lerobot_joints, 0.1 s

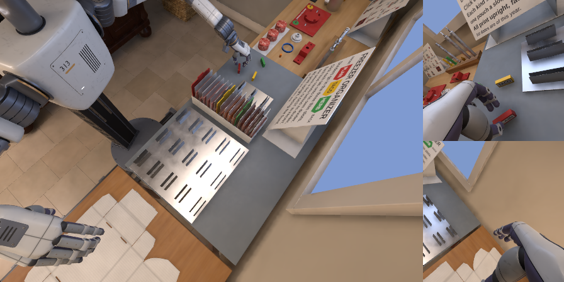R joints 107 78 -62 109 -91 100 -150, 450 -401 465, 0 0 -100, 100 0 0, 96, tips 15 -12 123, 21 106 124, 4 106 125, -13 107 122, -28 104 102. L joints 67 73 -90 86 57 -38 46, 575 505 52, 0 0 -100, -97 -25 0, 27, tips 15 -26 124, 24 -68 125, 6 -68 126, -10 -40 66, -22 -39 59. Torso joints 711. Base. Camera 707 -277 906, -12 33 -94, 93 37 1
{"right_j1.pos": 107.3, "right_j2.pos": 78.2, "right_j3.pos": -61.9, "right_j4.pos": 108.8, "right_j5.pos": -90.9, "right_j6.pos": 99.6, "right_j7.pos": -150.5, "right_grip.pos": 100, "right_thumb_x.pos": 15.0, "right_thumb_y.pos": -12.0, "right_thumb_z.pos": 123.1, "right_index_x.pos": 21.1, "right_index_y.pos": 105.7, "right_index_z.pos": 124.2, "right_middle_x.pos": 4.0, "right_middle_y.pos": 106.3, "right_middle_z.pos": 125.3, "right_ring_x.pos": -12.5, "right_ring_y.pos": 106.7, "right_ring_z.pos": 121.6, "right_little_x.pos": -28.1, "right_little_y.pos": 104.4, "right_little_z.pos": 102.2, "left_j1.pos": 67.5, "left_j2.pos": 73.4, "left_j3.pos": -89.9, "left_j4.pos": 86.3, "left_j5.pos": 57.0, "left_j6.pos": -38.0, "left_j7.pos": 46.0, "left_grip.pos": 28, "left_thumb_x.pos": 15.0, "left_thumb_y.pos": -25.9, "left_thumb_z.pos": 124.5, "left_index_x.pos": 23.9, "left_index_y.pos": -67.9, "left_index_z.pos": 125.3, "left_middle_x.pos": 6.3, "left_middle_y.pos": -68.0, "left_middle_z.pos": 125.6, "left_ring_x.pos": -10.0, "left_ring_y.pos": -40.0, "left_ring_z.pos": 66.0, "left_little_x.pos": -21.6, "left_little_y.pos": -39.3, "left_little_z.pos": 59.2, "t1.pos": 711.0, "forward.pos": 0.0, "left.pos": 0.0, "turn_left.pos": 0.0}

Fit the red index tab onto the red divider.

{"right_j1.pos": 107.3, "right_j2.pos": 78.2, "right_j3.pos": -61.9, "right_j4.pos": 108.7, "right_j5.pos": -90.9, "right_j6.pos": 99.6, "right_j7.pos": -150.5, "right_grip.pos": 100, "right_thumb_x.pos": 14.9, "right_thumb_y.pos": -12.0, "right_thumb_z.pos": 123.1, "right_index_x.pos": 21.1, "right_index_y.pos": 105.6, "right_index_z.pos": 124.3, "right_middle_x.pos": 3.9, "right_middle_y.pos": 106.3, "right_middle_z.pos": 125.3, "right_ring_x.pos": -12.6, "right_ring_y.pos": 106.7, "right_ring_z.pos": 121.6, "right_little_x.pos": -28.1, "right_little_y.pos": 104.3, "right_little_z.pos": 102.2, "left_j1.pos": 67.0, "left_j2.pos": 73.1, "left_j3.pos": -89.9, "left_j4.pos": 86.1, "left_j5.pos": 56.1, "left_j6.pos": -37.8, "left_j7.pos": 47.2, "left_grip.pos": 28, "left_thumb_x.pos": 15.1, "left_thumb_y.pos": -25.7, "left_thumb_z.pos": 124.5, "left_index_x.pos": 23.9, "left_index_y.pos": -67.6, "left_index_z.pos": 125.3, "left_middle_x.pos": 6.3, "left_middle_y.pos": -68.0, "left_middle_z.pos": 125.6, "left_ring_x.pos": -10.1, "left_ring_y.pos": -39.9, "left_ring_z.pos": 65.9, "left_little_x.pos": -21.6, "left_little_y.pos": -39.4, "left_little_z.pos": 59.2, "t1.pos": 710.9, "forward.pos": 0.0, "left.pos": -0.1, "turn_left.pos": 0.0}
